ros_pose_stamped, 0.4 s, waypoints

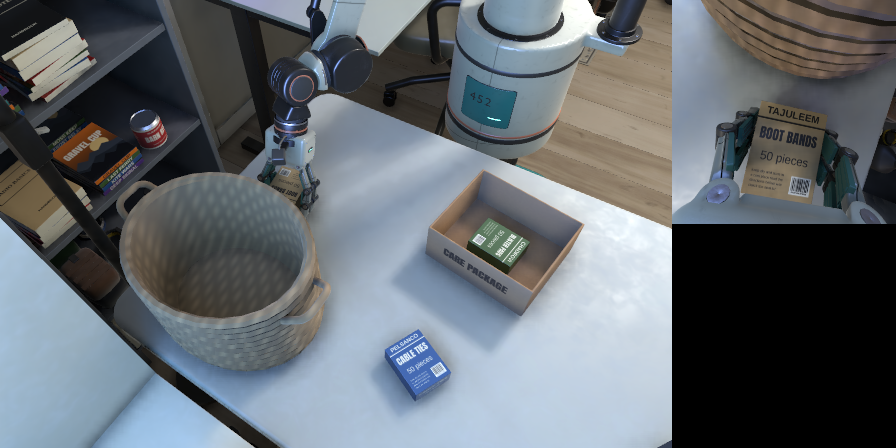R 642 -215 776, 37 7 -93, 17 -98 0, 76. Camera 1105 285 1616, -45 -37 -81, -56 83 -7
pose: {position: {x: 0.6422, y: -0.2148, z: 0.7757}, orientation: {x: -0.978, y: -0.086, z: -0.188, w: 0.018}}
gripper: {position: 0.0760}

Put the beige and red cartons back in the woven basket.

pose: {position: {x: 0.6424, y: -0.2152, z: 0.7871}, orientation: {x: -0.978, y: -0.086, z: -0.188, w: 0.018}}
gripper: {position: 0.0674}
